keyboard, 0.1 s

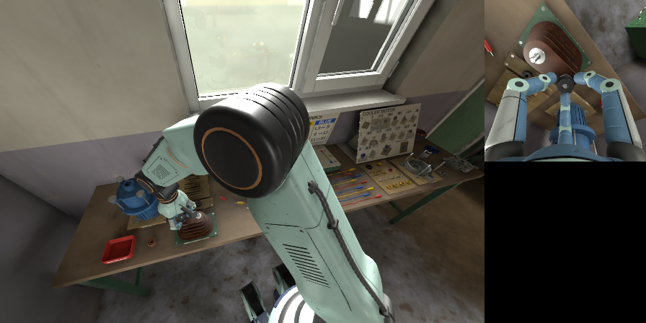R -229 583 273, -1 100 1, -87 0 -50, 33, tips 0 -24 147, 21 12 146, -21 13 146. Base. Head -26 46. Camera 1428, 0 72 70, 100 0 0

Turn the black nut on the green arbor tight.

> q11 x5 thumb 0 5 0 index -4 -3 0 middle 3 -2 0
